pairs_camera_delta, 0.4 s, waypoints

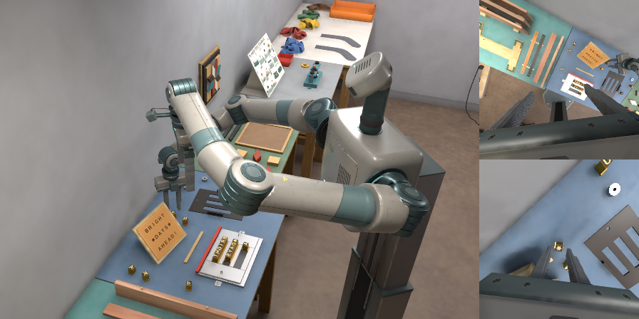R -280 205 1970, -3 82 57, 91 -21 35, 36. L -156 39 1362, -3 82 57, -26 -56 79, 128. Base. Camera 1359, 3 -82 -57

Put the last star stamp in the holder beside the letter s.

R: position x=-2 y=+24 z=+18 rotation rx=+0.3 ry=-0.2 rz=+0.1 | L: position x=+0 y=+0 z=+0 rotation rx=+0.0 ry=+0.0 rz=+0.0 | base forward=+0 left=+0 turn_left=+0.0
